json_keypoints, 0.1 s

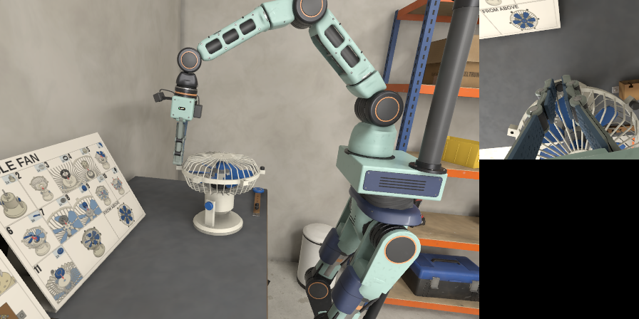R 617 109 214, 10 0 -100, 14 -99 1, 13. Base. Camera 369 941 449, 7 -96 -26, -99 -10 7
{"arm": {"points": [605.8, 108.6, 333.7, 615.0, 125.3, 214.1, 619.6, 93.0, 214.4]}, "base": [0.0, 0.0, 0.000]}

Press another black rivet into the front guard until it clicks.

{"arm": {"points": [605.9, 107.8, 335.7, 615.9, 118.0, 216.1, 618.8, 98.2, 216.4]}, "base": [-0.1, 0.1, 0.000]}
